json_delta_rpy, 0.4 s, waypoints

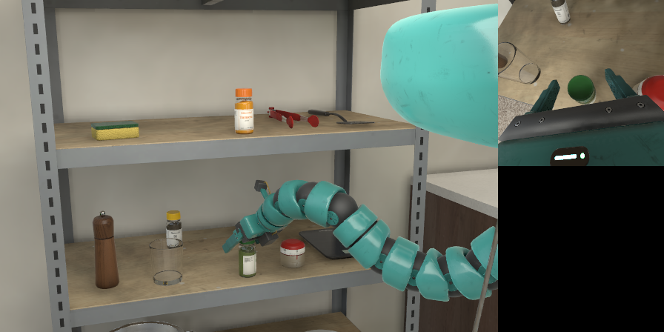R 672 306 877, 70 29 -66, 38 -92 0, 86. Camera -539 642 1328, 94 -27 -20, -28 -96 -1

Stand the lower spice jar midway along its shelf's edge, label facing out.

{"arm": {"position": {"x": -2.4, "y": 4.7, "z": 0.6}, "rotation": {"roll": -0.8, "pitch": 2.4, "yaw": 25.8}}}
